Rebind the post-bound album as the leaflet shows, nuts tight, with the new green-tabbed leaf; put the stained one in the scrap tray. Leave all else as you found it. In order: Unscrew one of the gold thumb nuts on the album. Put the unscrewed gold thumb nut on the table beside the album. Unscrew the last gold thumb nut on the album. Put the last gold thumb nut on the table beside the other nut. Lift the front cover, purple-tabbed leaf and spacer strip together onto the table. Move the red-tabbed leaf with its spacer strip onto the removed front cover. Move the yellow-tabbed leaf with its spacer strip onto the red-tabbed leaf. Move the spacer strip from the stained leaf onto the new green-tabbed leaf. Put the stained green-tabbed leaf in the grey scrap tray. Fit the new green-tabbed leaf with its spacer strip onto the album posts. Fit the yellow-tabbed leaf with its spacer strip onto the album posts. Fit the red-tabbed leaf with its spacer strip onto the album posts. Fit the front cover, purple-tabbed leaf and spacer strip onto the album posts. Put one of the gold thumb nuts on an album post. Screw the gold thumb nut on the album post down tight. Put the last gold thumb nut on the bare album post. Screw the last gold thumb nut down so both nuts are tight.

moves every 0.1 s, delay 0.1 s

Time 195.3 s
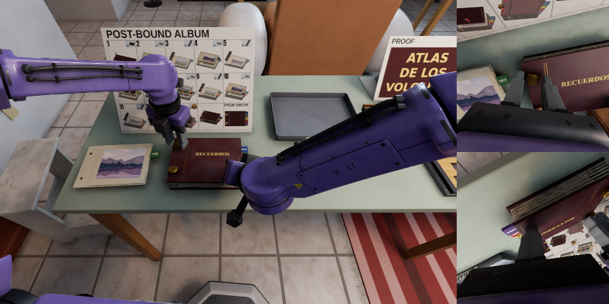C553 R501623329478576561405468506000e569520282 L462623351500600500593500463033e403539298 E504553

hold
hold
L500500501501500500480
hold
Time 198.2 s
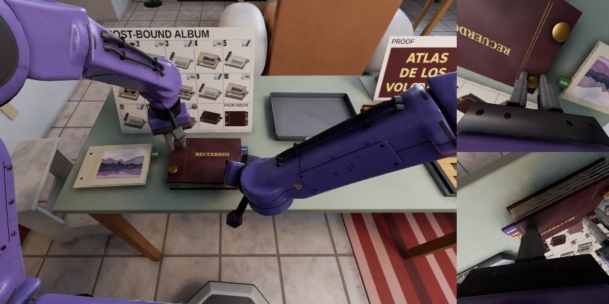C553 R501623329478576561405468506000e569520283 L461625350500600500407500464022e449517287 E504553

L500500500500420500500e508501498
L500500500500419500500e503500499
L500500500500419500500e501500500
L500500500500423499500e501500500
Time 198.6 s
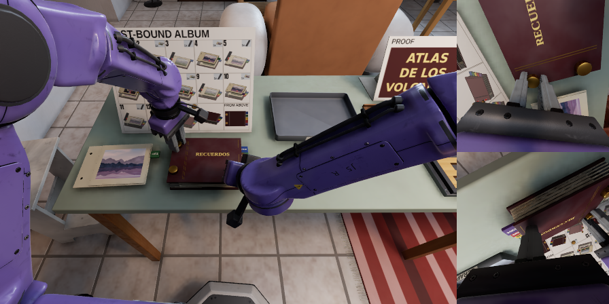C553 R501623329478576561405468506000e569520283 L461625350500600500463500407022e454517286 E504553

L500500500500443499500
L500500500500465500500e500500500
hold
hold
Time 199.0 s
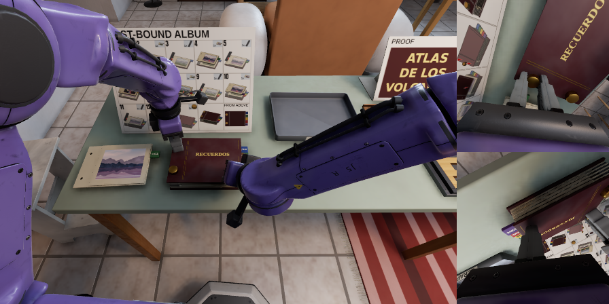C553 R501623329478576561405468506000e569520283 L461625350500600500529500404022e454517286 E504553

hold
hold
L501500501500500500500
L501500501500500500515
L501500501500500500511
